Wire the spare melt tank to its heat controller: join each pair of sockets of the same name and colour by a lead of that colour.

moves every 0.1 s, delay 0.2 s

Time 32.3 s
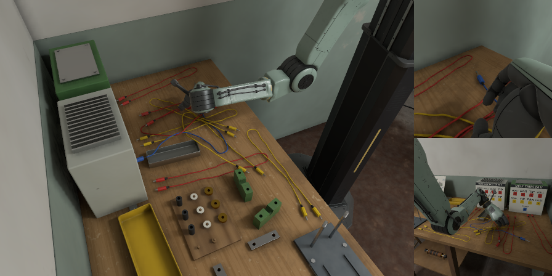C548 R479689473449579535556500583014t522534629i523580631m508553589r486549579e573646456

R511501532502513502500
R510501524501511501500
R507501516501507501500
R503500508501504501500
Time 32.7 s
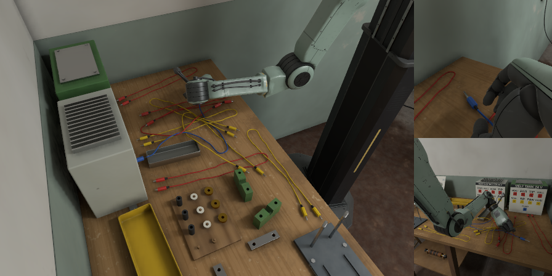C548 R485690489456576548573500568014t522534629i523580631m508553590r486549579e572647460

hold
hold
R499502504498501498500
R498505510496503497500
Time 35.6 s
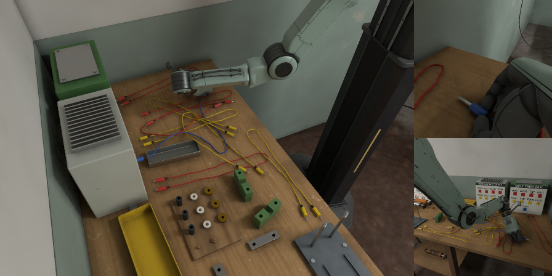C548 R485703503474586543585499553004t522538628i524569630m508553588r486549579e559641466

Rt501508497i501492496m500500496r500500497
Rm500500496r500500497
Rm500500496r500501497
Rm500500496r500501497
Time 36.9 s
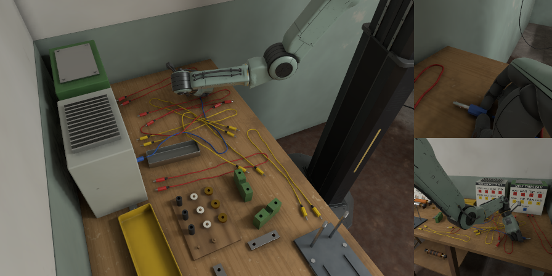C548 R485703503474586543585499553001t522540627i524568630m508553576r486552568e560641466

R500500500
hold
hold
hold
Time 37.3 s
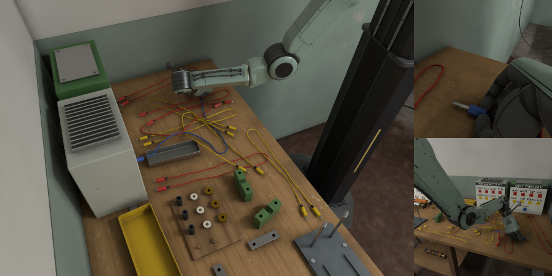C548 R485703503474586543585499553001t521541628i524568630m508554576r486551567e560641466

Rt502508497i502491496
Rt502505498i501496497m500500503r501499503
Rt501498500i500504499m500498508r501499506
Rt501494501i499510500m500499509r501497511
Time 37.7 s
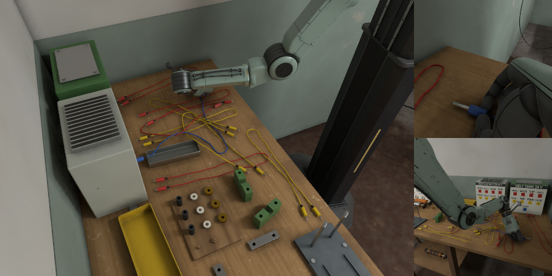C548 R485703503474586543585499553001t521540628i525568631m508554576r486551567e560641466

Rt500493501i498510500m500500507r500498510
Rm499500507r500499509
Rr500500506
Rm500500503r500501504
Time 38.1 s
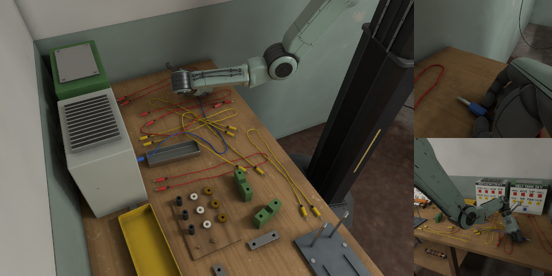C548 R485703503474586543585499553012t522535628i523578630m508553586r487548578e560641466

hold
R500498500i500499500
R500494500r499501500
R499491500t500501500r500500499
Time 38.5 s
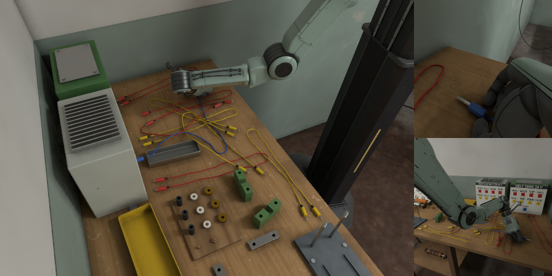C548 R485703503474586543585499553013t522533629i523580630m508552590r487548583e559641466

R499490499500501501500r500500497
R498492499500502501500
R498494500501504500500
R498497501501504500500
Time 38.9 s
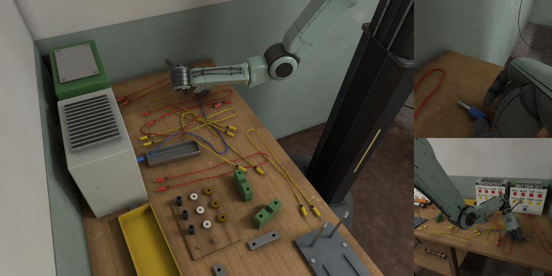C548 R484699503473586544585500552013t522534629i523579630m508552590r487549581e560641466

R498499501500504500500
hold
R500499500
hold
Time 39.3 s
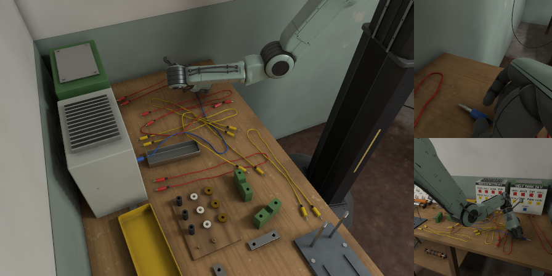C548 R483698503476586546588499547012t522534629i523579630m508552590r487549580e556639466

hold
R499502501500502500500
R498504502500503500500
R498506502500503500500
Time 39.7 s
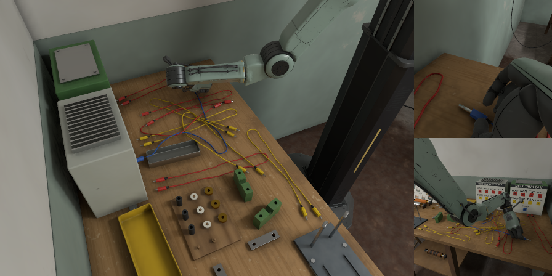C548 R484698503476586546588499547012t522534629i523579630m508552590r487549580e556640466

R499507501
R500507501
R500507500
R500507500
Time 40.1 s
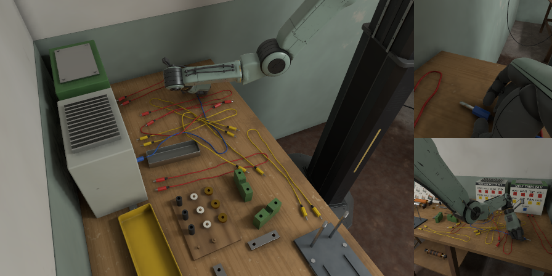C548 R483701504478586547590499544012t522534629i523579630m508552590r487549580e553638467

R500506500
R500503500
R500502500
Rt500499500r500499500
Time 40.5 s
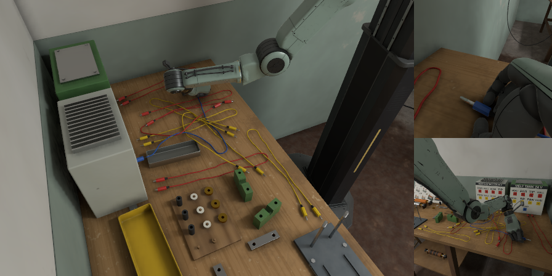C548 R483703504478586547590499544012t522534628i523579630m508552590r487549580e553637467

hold
Rt500501500i500498500
Rt500504500i501495500
R500501500500501501500
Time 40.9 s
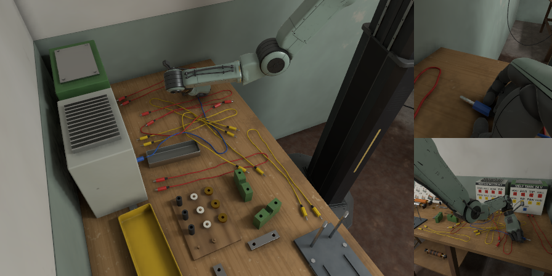C548 R483703504478586546590499544012t522534628i523579630m508552590r486548580e553637467

Rt500504500i501495500
Ri500495500
Ri500495500
Rt499502500i500495500
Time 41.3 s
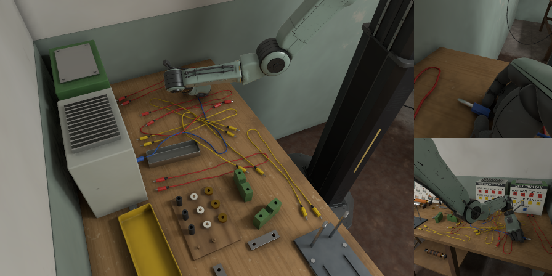C548 R483703504478586546590500543005t523538628i524573630m508552590r486548580e553637467

Rt500498500i500499500
Rt500503499i501496498m500500498r500500498
Rt501507497i502492496m500499496r500500496
Rt501509496i502491495
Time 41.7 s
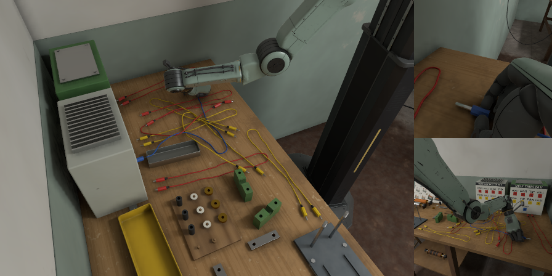C548 R483703504478586546590500543004t522538628i524570631m508552590r486548580e553637467

Rm500500496r500500496
R499501500t501509497i501492496m500500496r500500496
Rm500500496
Rm500500496r500501497
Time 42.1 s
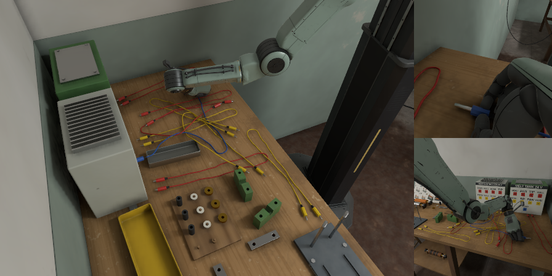C548 R483703504478586546590500543001t522540628i525568630m508552585r486548576e553637467

Rm500500496r500501497
hold
Ri501491496m500500497r500501497
hold
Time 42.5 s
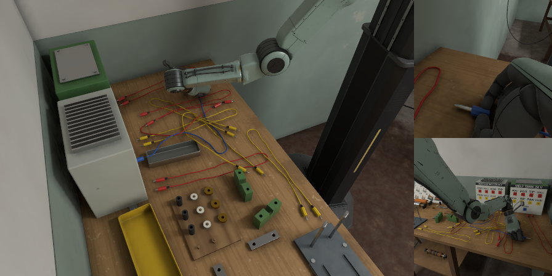C548 R483703504478586546590500543000t522540628i525568630m508552580r486550572e553637467

Rm500501498r500501497
hold
hold
Ri502491496m500501499r500501499
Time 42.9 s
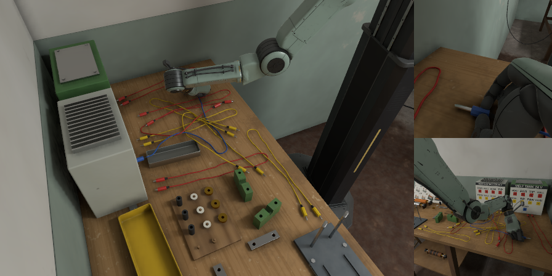C548 R483703504478586546590500543001t522540628i524568630m508552577r486551569e553637467

Rt501509497
R499496500500499500500t502514494i503487493
R498490499500497500500i503486492
R496484498500493500500t502515493i501485492
